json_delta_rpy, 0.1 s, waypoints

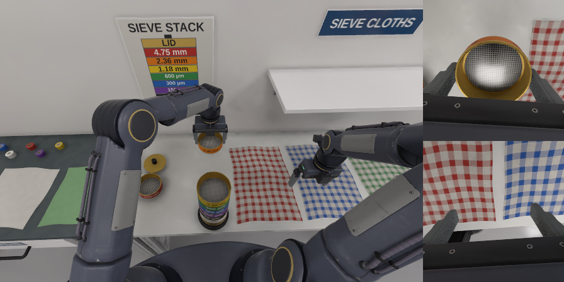R 329 -391 133, 0 0 -100, -8 -100 0, 110. L 548 -61 153, 1 0 -100, -8 -100 0, 102. Base. Head -6 50. Camera 49 -10 751, 64 -7 -77, -11 -99 0

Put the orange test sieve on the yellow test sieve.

{"right": {"position": {"x": 0.0, "y": -0.4, "z": 0.7}}, "left": {"position": {"x": -26.6, "y": 4.7, "z": 41.6}, "rotation": {"roll": 0.0, "pitch": 0.2, "yaw": 0.1}, "grip": 0.84}}
